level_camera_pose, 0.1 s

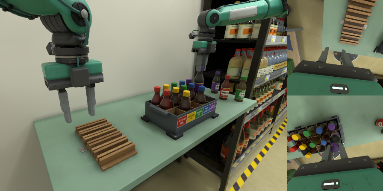R 270 131 733, -1 100 0, 82 1 57, 26. L -147 171 335, 0 100 0, 78 0 62, 44. Base. Camera 353, 1 35 94, 100 -2 0
R568533433499600500582501557026 L463543334500600500578500562044 B500500500

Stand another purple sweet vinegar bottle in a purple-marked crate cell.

R568543433499600500582501557017
